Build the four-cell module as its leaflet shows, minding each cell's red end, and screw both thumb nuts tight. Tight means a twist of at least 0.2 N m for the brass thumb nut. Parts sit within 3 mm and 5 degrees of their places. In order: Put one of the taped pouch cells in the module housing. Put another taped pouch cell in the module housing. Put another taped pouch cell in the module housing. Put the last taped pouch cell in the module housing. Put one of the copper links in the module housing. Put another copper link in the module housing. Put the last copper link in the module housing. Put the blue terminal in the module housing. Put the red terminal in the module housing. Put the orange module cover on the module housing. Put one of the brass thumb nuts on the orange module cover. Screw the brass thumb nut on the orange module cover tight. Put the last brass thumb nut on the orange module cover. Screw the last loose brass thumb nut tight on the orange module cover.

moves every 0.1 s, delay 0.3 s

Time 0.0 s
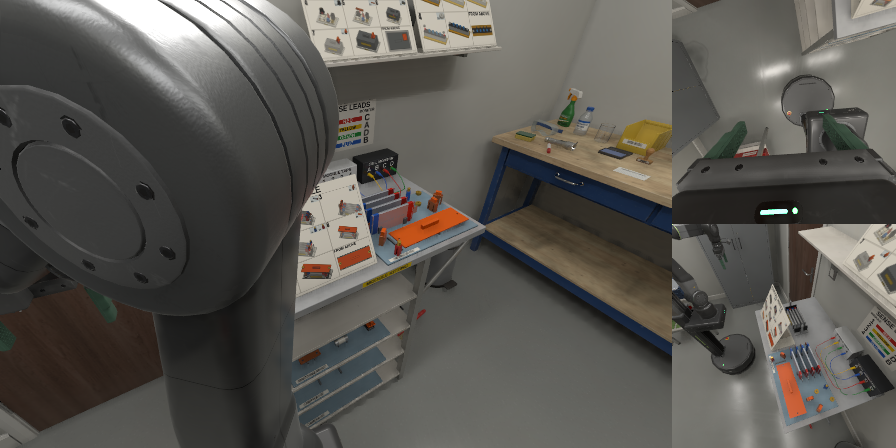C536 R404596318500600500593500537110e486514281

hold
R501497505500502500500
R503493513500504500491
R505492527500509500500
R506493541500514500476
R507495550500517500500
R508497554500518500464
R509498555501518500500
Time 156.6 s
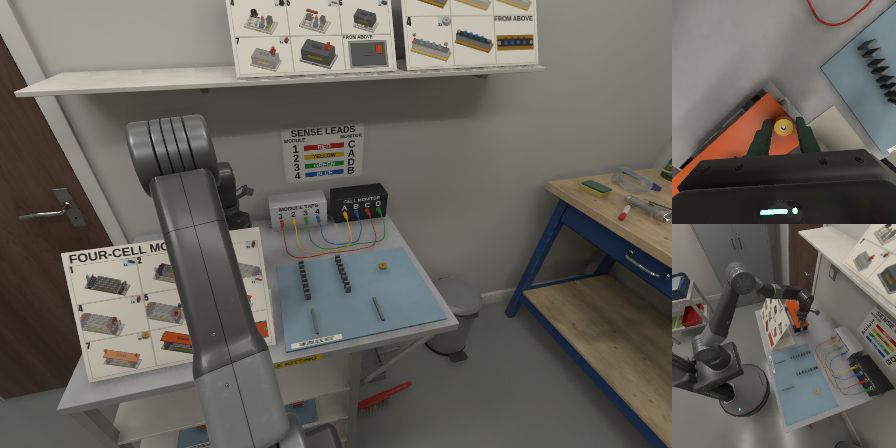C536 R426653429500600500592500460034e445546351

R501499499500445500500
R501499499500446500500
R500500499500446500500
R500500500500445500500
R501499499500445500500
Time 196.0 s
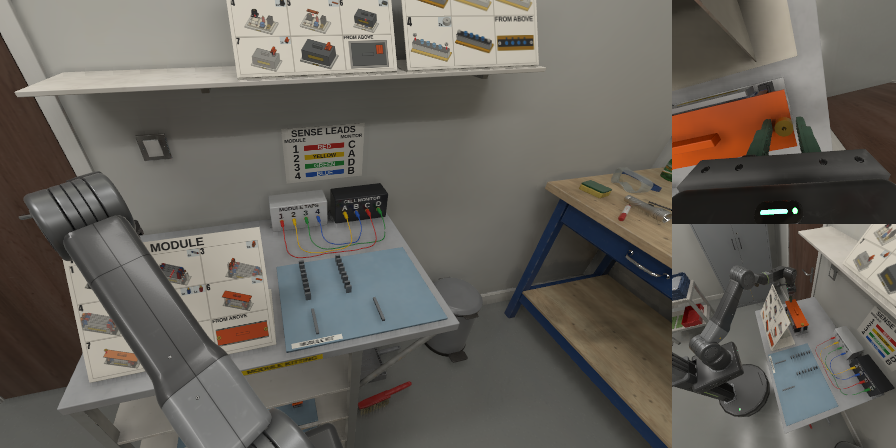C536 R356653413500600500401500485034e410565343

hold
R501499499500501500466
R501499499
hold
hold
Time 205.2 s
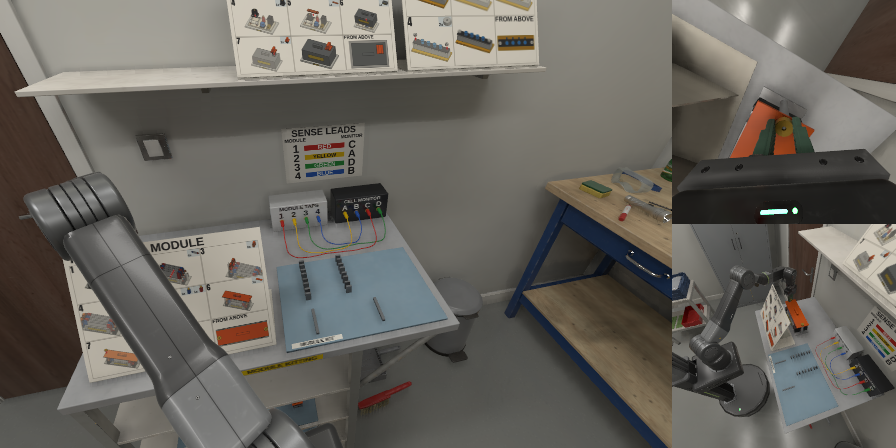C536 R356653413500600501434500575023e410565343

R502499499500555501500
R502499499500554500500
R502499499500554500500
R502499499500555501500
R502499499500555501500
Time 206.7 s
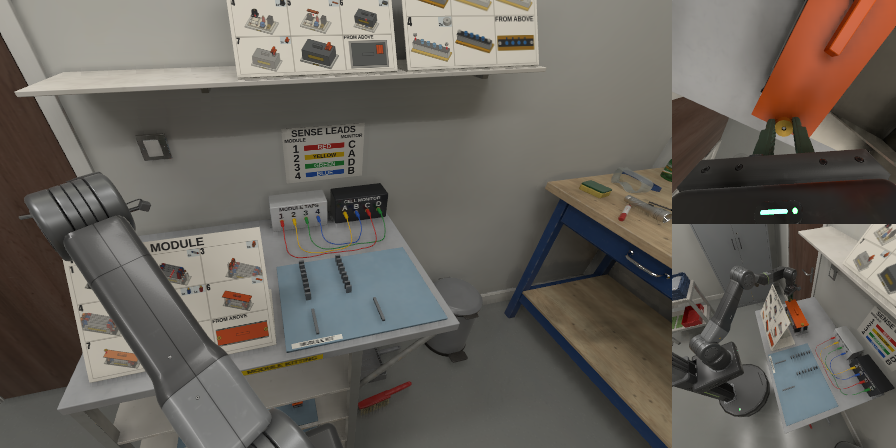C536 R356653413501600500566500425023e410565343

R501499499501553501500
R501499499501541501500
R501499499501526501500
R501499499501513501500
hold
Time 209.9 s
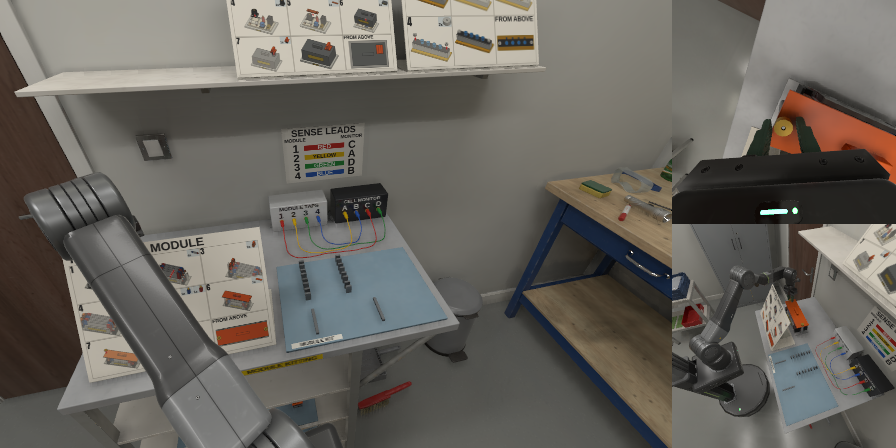C536 R356653413500600501569499573034e410565343

R501499499500449500500
R501499499500450500500
R502499500500450500500
R501499499500449500500
R501499499500451500500
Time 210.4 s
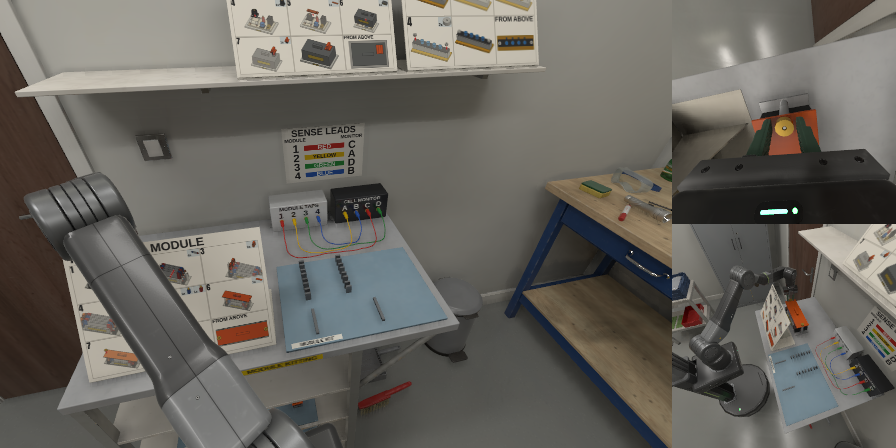C536 R356653413500600500479500598034e410565343

R501499499500462500500
R502499500501476500500
R502499500501488500500
R501498499500496500500
hold
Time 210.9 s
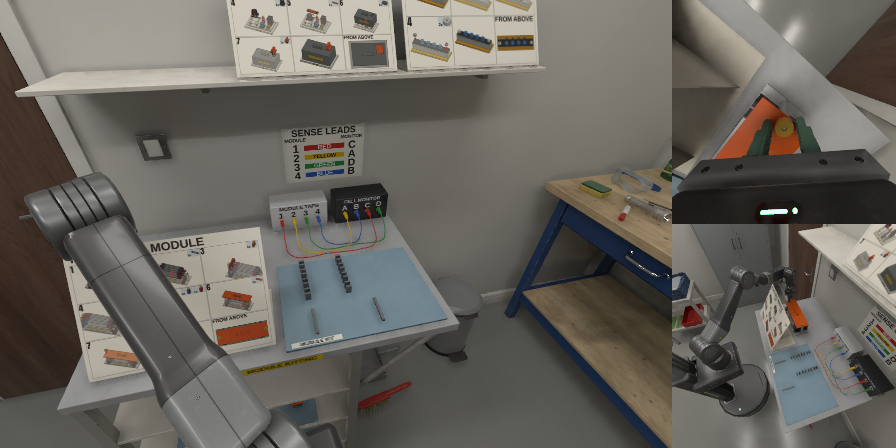C536 R356653413500600500414500550034e410565343

R501499499500500500466
hold
hold
R502499500
hold
hold
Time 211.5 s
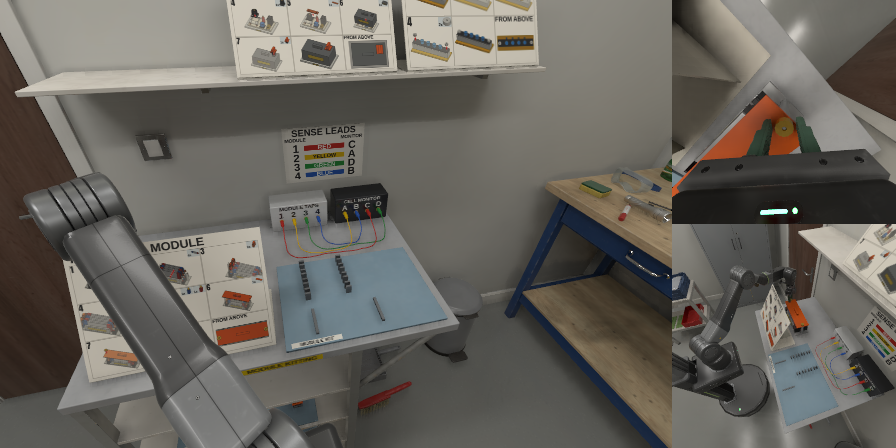C536 R356653413500600501410500544034e410565343

R502499500500503500500
R502499500500517501500
R502499500500532501500
R502499500500542501500
R502499499500548501500
R502499499500551501500
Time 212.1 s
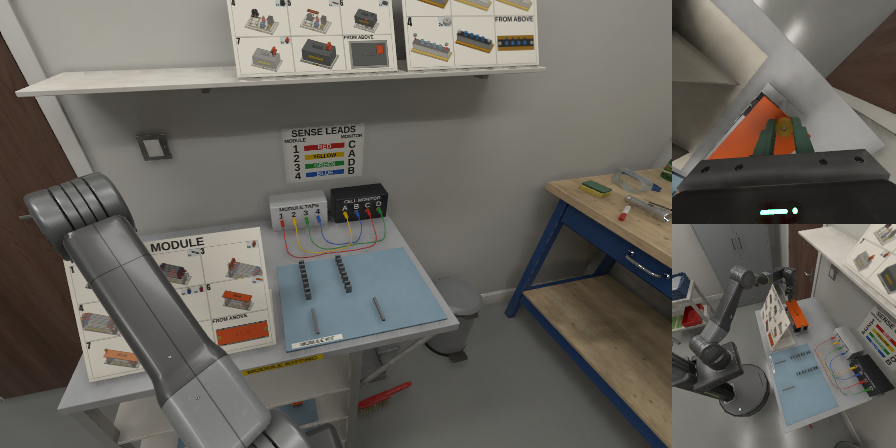C536 R356653413500600501413500549023e410565343

R502499499500551501500
R502499499500551500500
R502499499500552500500
R502499499500552500500
R503499499500551501500
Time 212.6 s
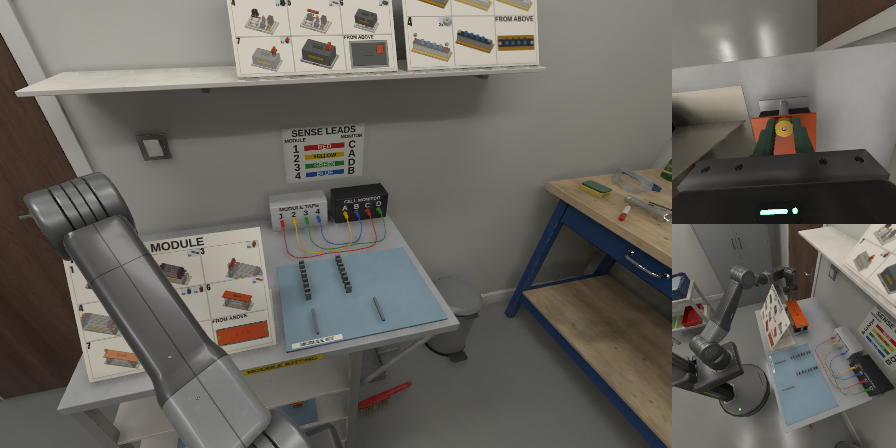C536 R356653413500600501488499599023e410565343

R502499499500551501500
R502499499500551500500
R502499498500551500500
R502499498500551501500
R502499498500552501500
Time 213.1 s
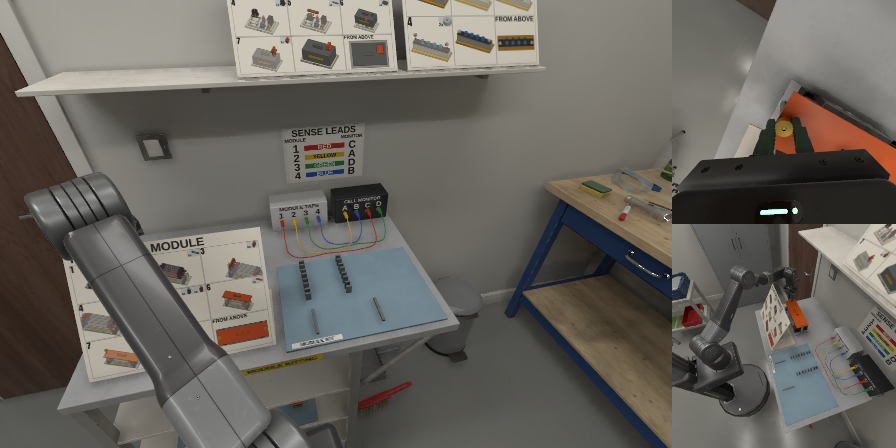C536 R356653413500600501575500566023e410565343

R502499498500552501500
R502499498500551501500
R501499498500551501500
R501499498500551501500
R501499498500551501500
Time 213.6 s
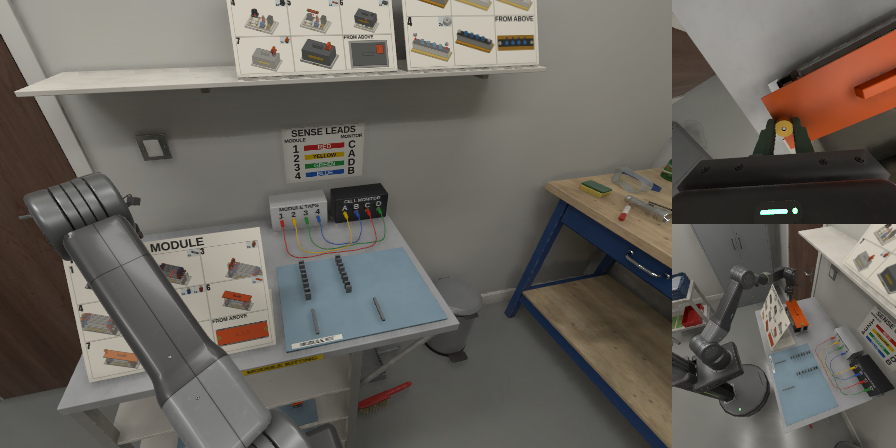C536 R356653413500600501597500475023e410565343

R501499498500551501500
R501499499500551501500
R501499499500551501500
R501499499501549501500
R501499499501538501500
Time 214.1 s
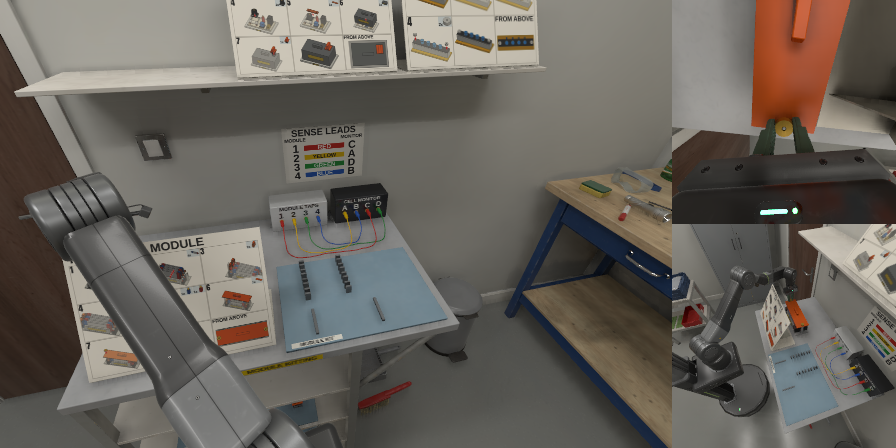C536 R356653413501600500534500406023e410565343

R501499499501525501500
R501499499501513501500
hold
hold
R501499499500500500514
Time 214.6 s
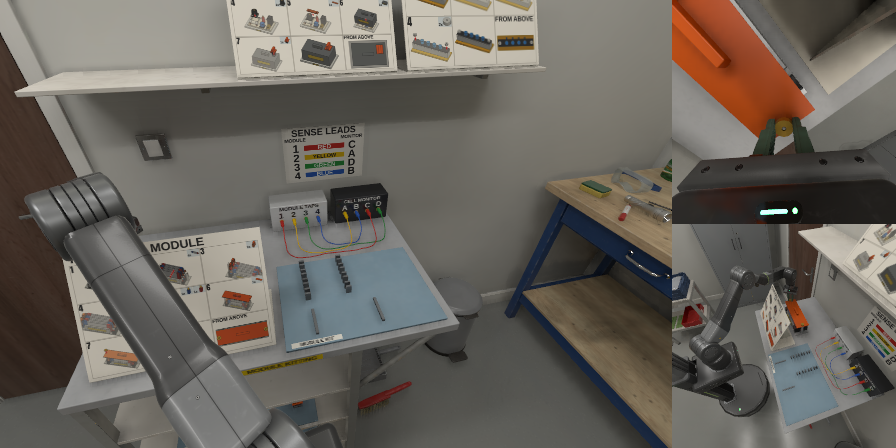C536 R356653413500600500459500409023e410565343

R501499499500500500511
hold
hold
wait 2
R501499500500497501500
R501499500500482500500
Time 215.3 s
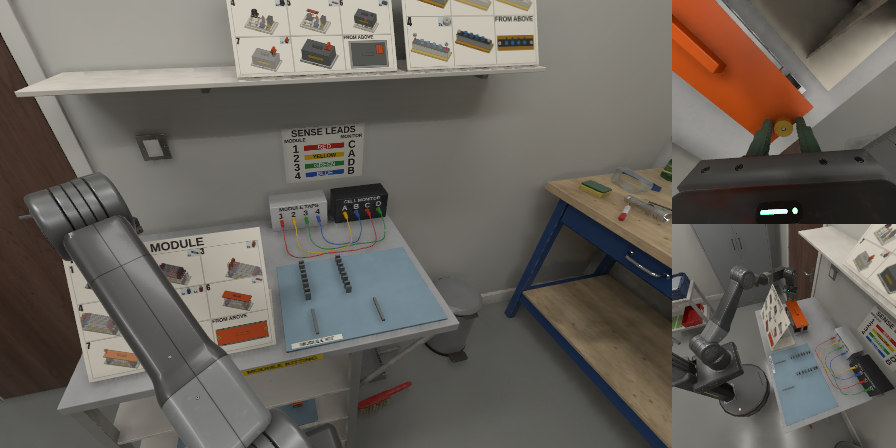C536 R356654413500600500455500411034e410565343

R502499500500466500500
R501499499500455500500
R501498499500448500500
R501499499500446500500
R502499500500446500500
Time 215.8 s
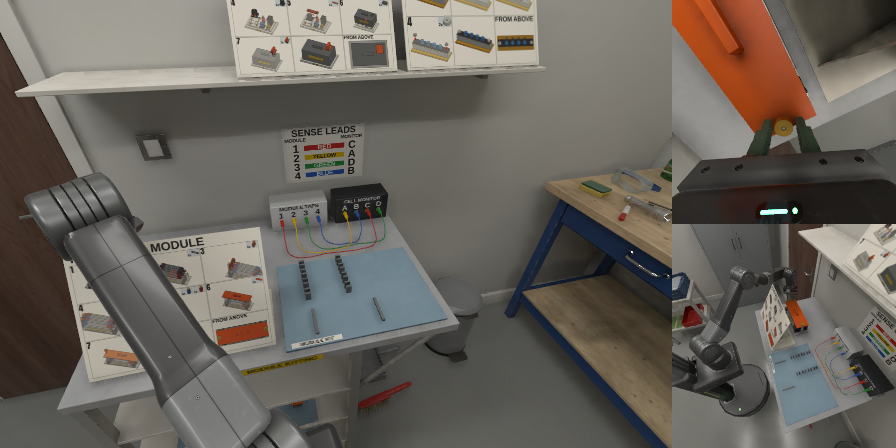C536 R356654413500600500489500401034e410565343

R502499500500445500500
R501499499500445500500
R501499499500446500500
R501499499500446500500
R502499500500445500500
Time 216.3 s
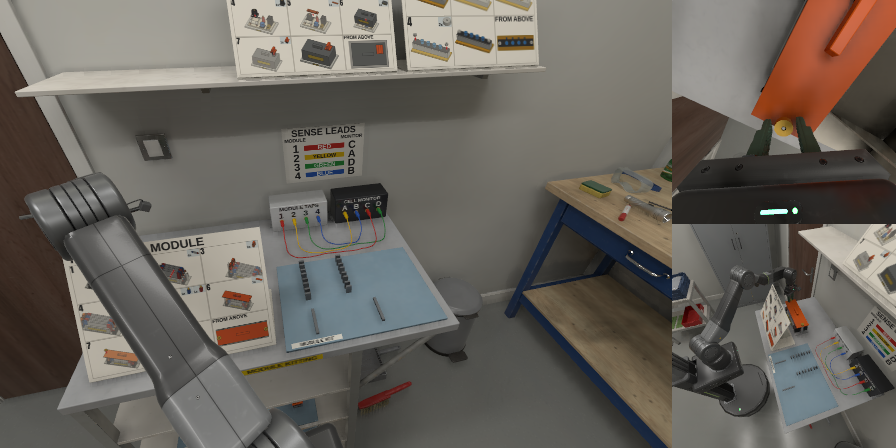C536 R356653413500600500580500440034e410565343

R502499500500445500500
R501499499500446500500
R501499499501446500500
R501499499501445500500
R501498499500445499500
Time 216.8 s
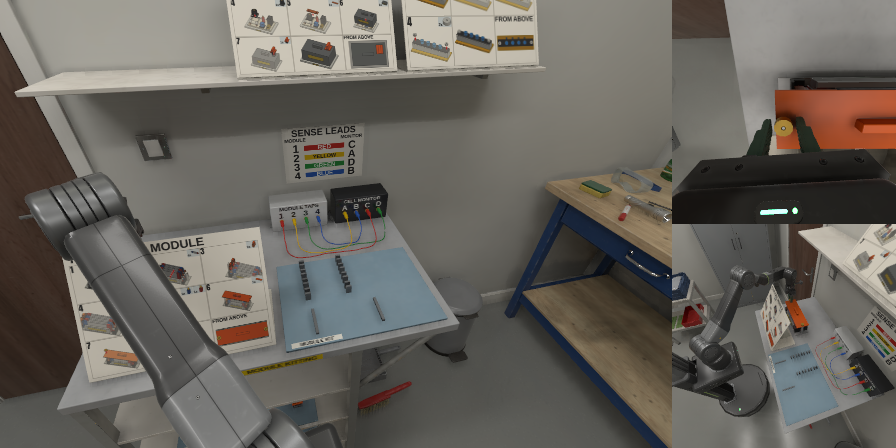C536 R356654413500600500592500539034e410565343

R501499500500446499500
R501499500500446500500
R502499499500445500500
R502499499500445500500
R501499499500445500500
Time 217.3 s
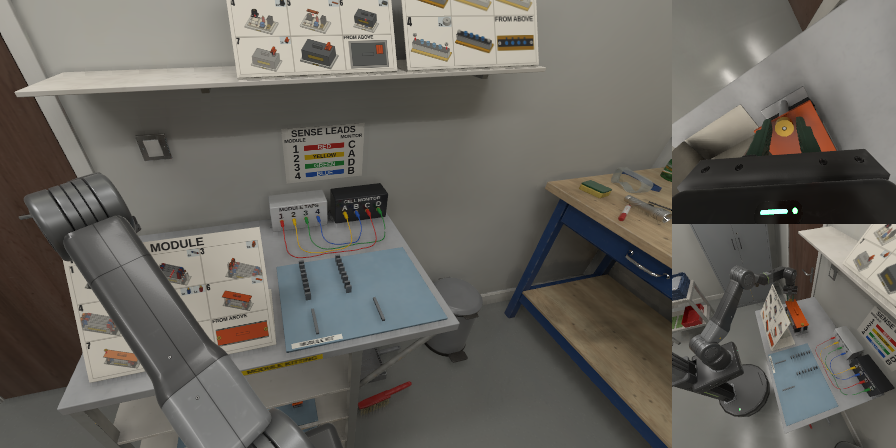C536 R356654413500600501513499599034e410565343

R501499500500446500500
R501499500501446500500
R502499499501445500500
R502498499500445500500
R501498499500448500500
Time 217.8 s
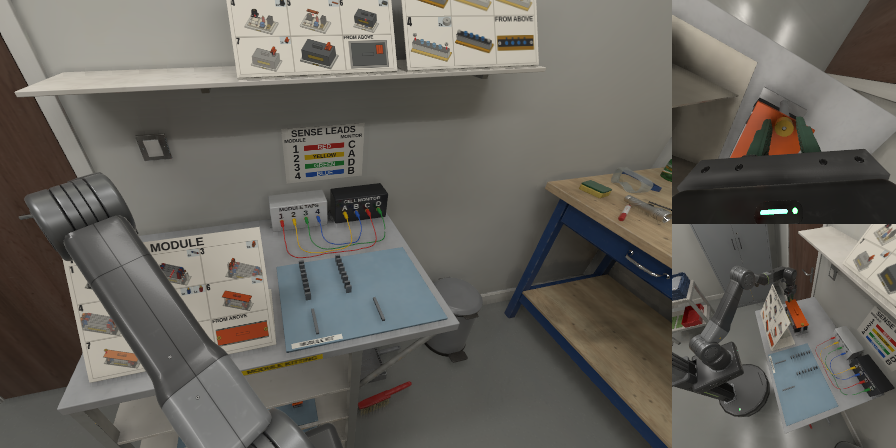C536 R356654413500600500420500561034e410565343

R501499500500460500500
R501499499500473500500
R502499499500486500500
hold
R501499500
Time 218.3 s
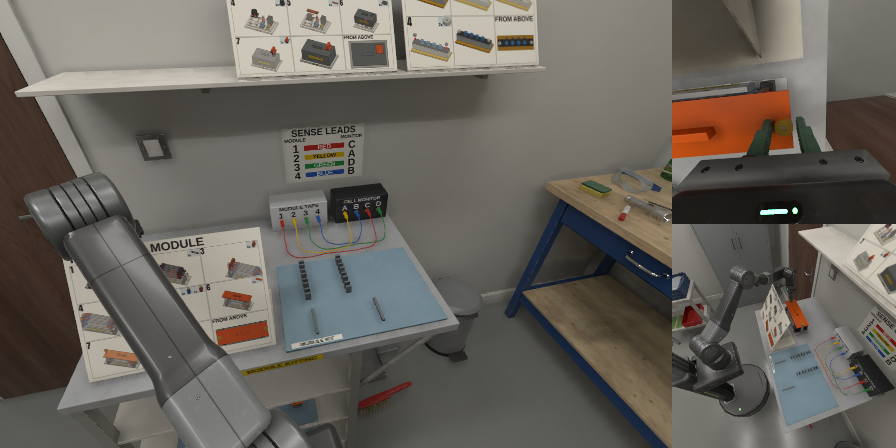C536 R356653413500600500403500475034e410565343

R501499500500501500466
hold
hold
hold
hold
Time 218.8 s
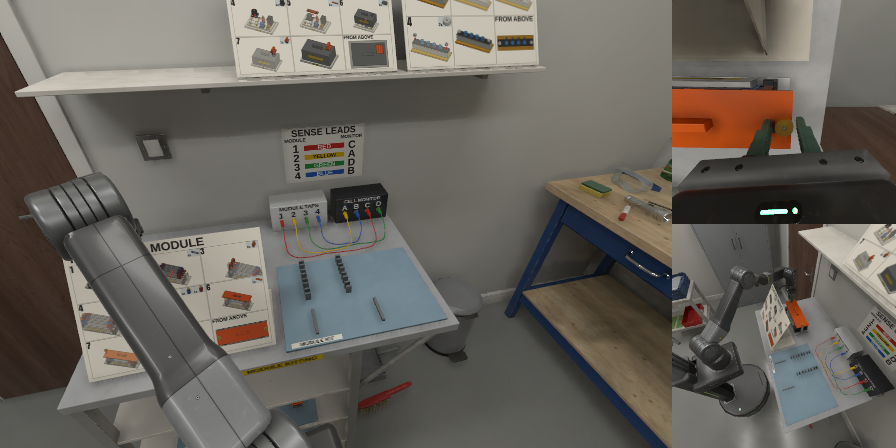C536 R356653413500600500405500468034e410565343

hold
R501499499500502500500
R501499499500516500500
R501499499500531500500
R502499499500542500500
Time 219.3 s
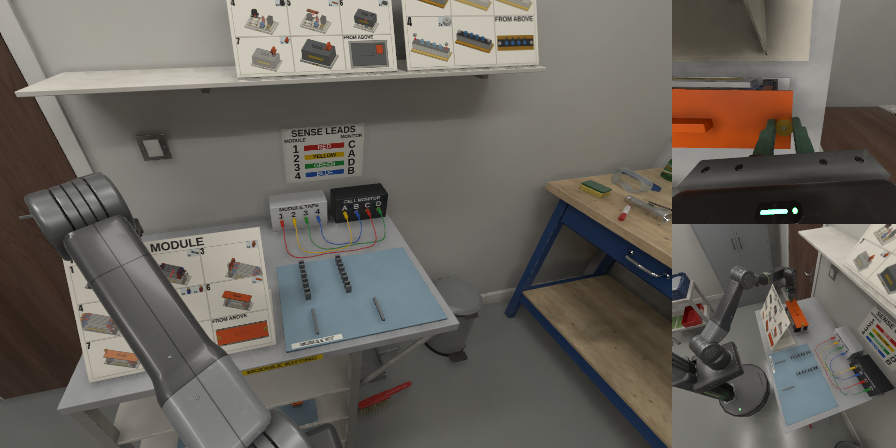C536 R356653413500600500405500469023e410565343

R502499499500548500500
R502499499500550501500
R502499499500550501500
R502499499500550500500
R502499499500550500500
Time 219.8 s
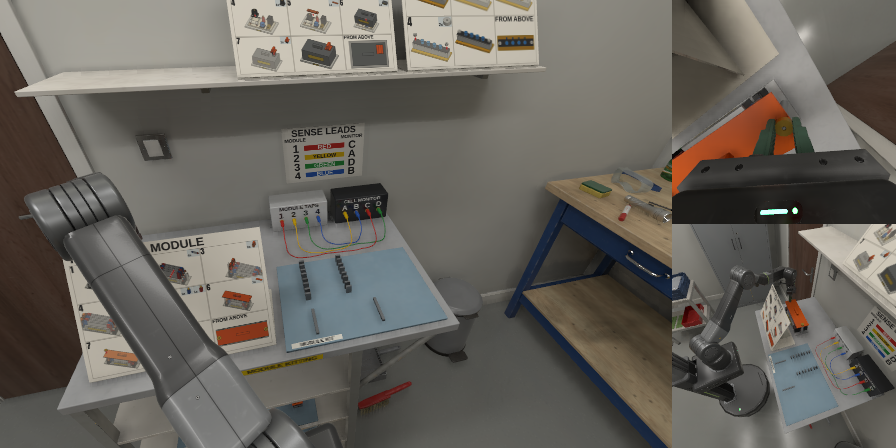C536 R356653413500600500407500538023e410565343

R502499499500550500500
R502499499500551501500
R502499499500551501500
R502499499500550500500
R502499499500550500500
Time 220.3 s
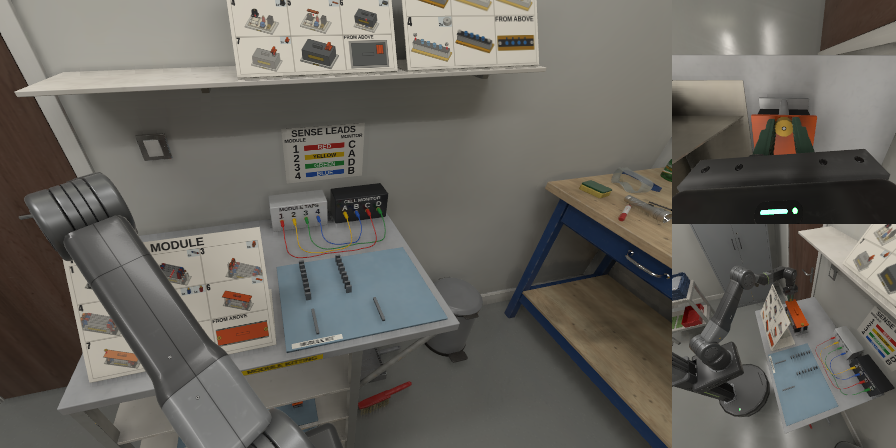C536 R356654413500600500478500597023e410565343

R502499499500551500500
R502499499500551500500
R502499499500550500500
R502499499500550501500
R502499499500550501500
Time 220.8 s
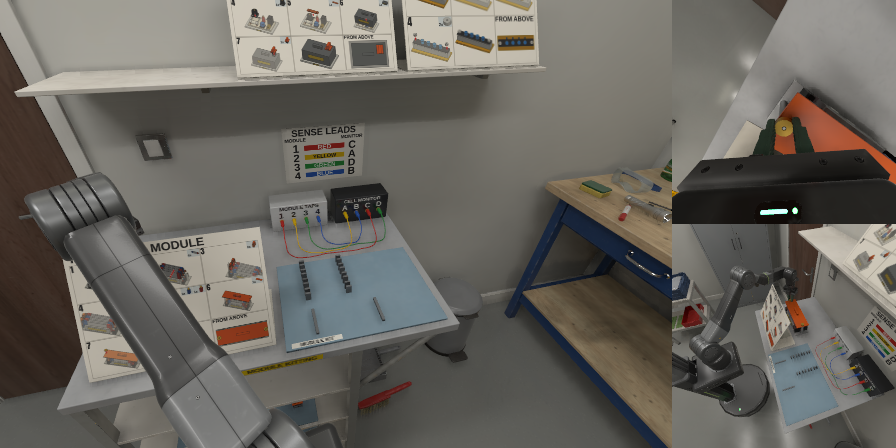C536 R356654413500600500568500574023e410565343

R502499499500550500500
R502499499500550501500
R502499499500551501500
R501499499500550501500
R501499499500544501500
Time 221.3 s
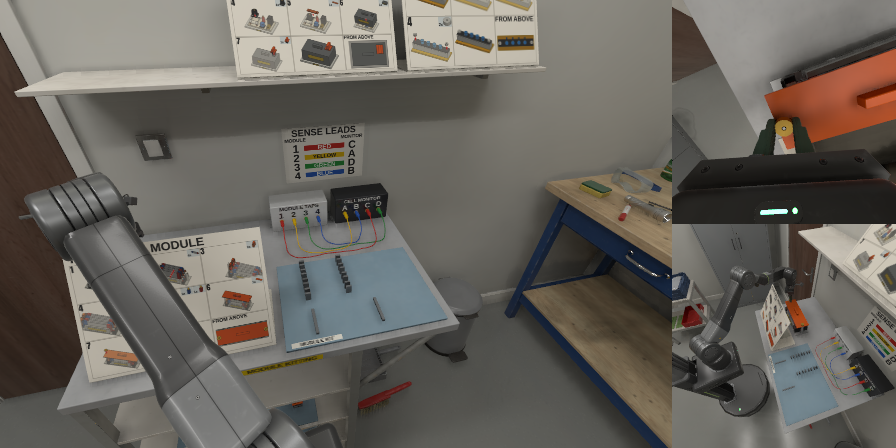C536 R356654413500600501599500487023e410565343

R501499499500537501500
R501499499500531501500
R501499499500526500500
R502499499500520500500
R502499499500515500500
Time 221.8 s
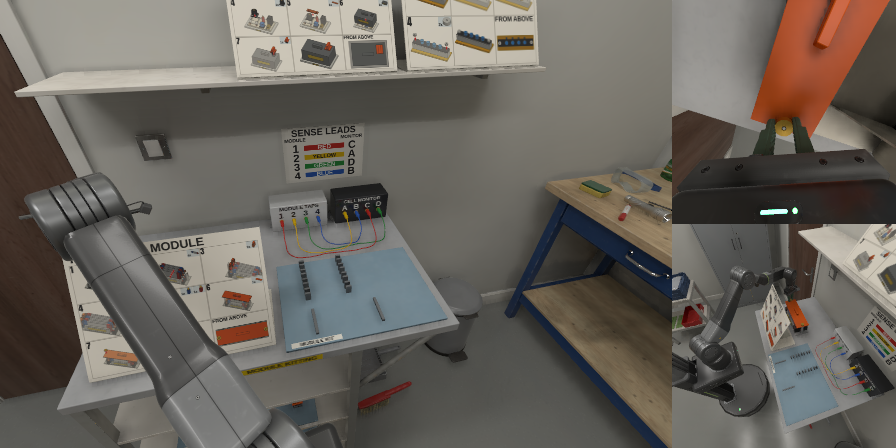C536 R356654413500600500559500419023e410565343

R502499499500510500500
hold
hold
R502499499500502500515
R502499499500502500510
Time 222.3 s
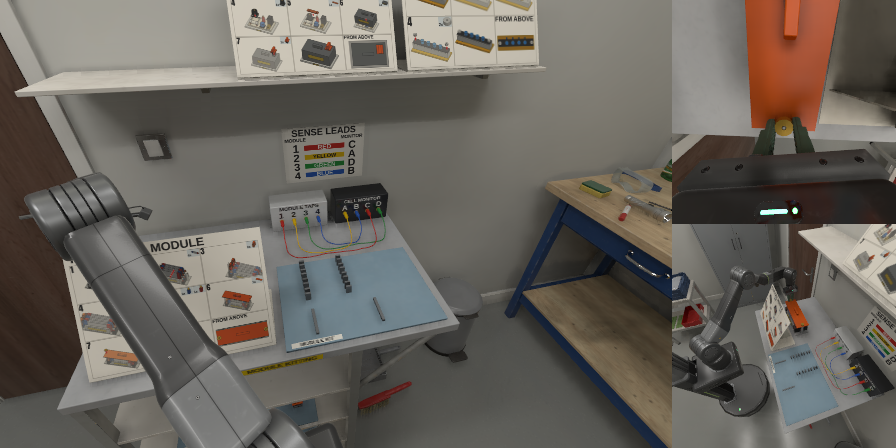C536 R356654413500600500536500407024e410565343

hold
hold
R501497500
R501490500
R501480499500500500508
R501468499500502501500
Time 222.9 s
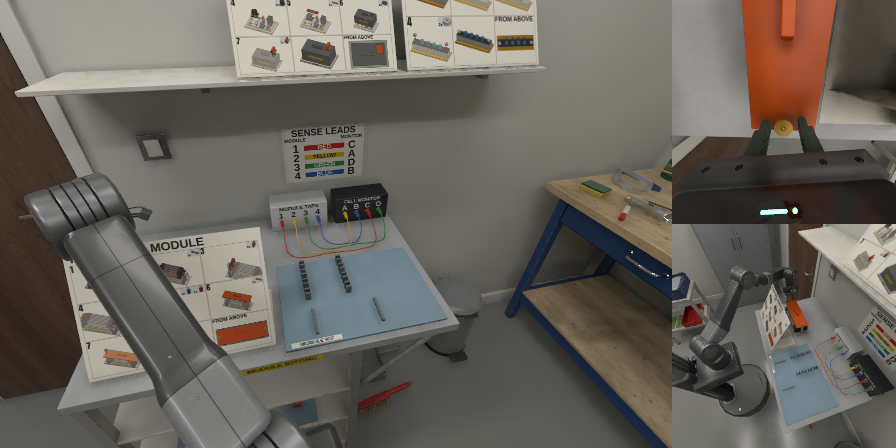C536 R356654413500600500534500406039e410565343

R501460499500505501516
R502457500500506500500
R502459500500506500500
R502470499500505500500
R501480499500504500500
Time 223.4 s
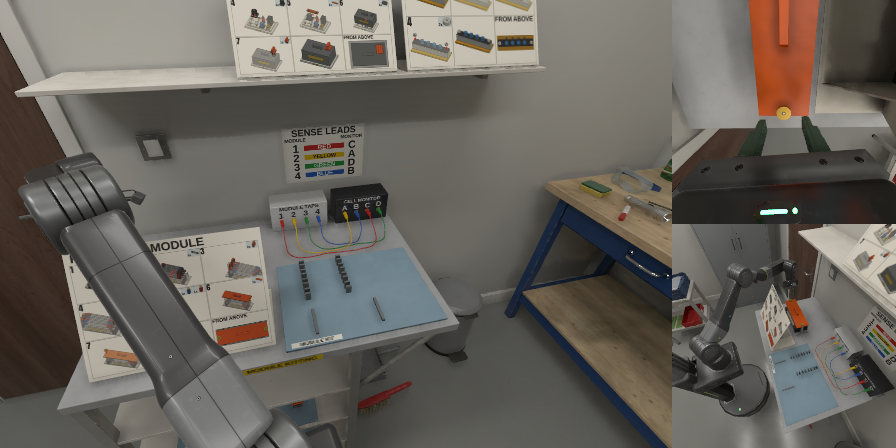C536 R356641413499600500530501405050e412561341

R501489499
R501494499
hold
hold
hold
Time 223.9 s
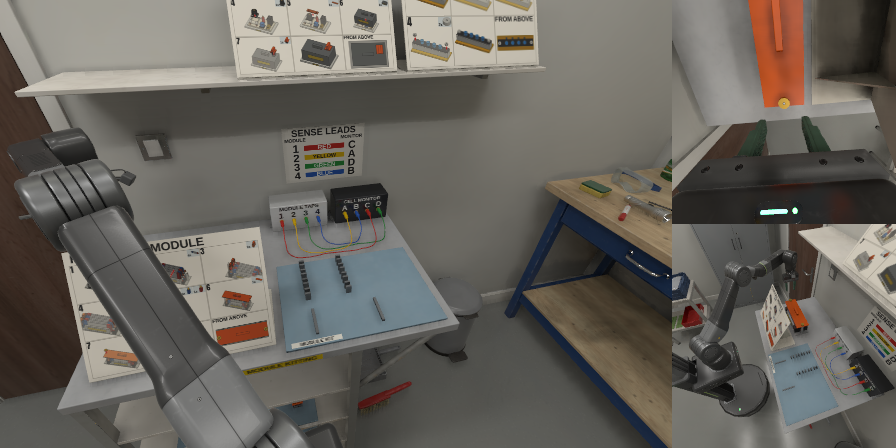C536 R356626413500600500522501403050e414558340

hold
hold
hold
hold
hold
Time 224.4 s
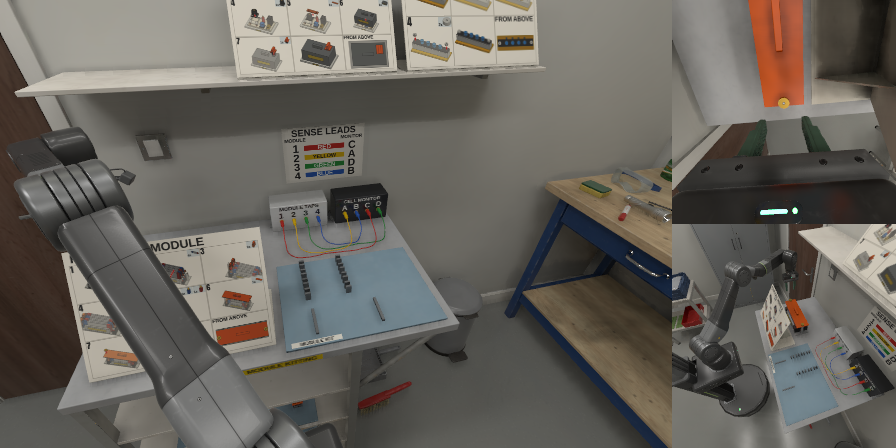C536 R356626413500600500522501403050e414558340

hold
hold
hold
hold
hold
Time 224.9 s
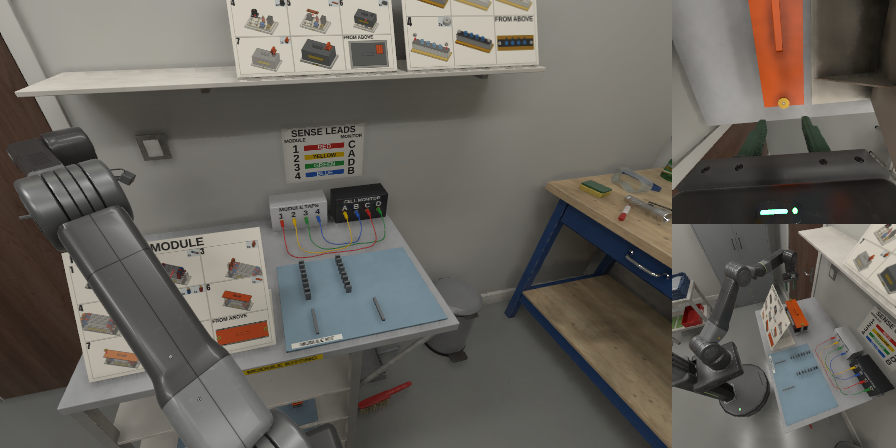C536 R356626413500600500522500403050e414558340

done
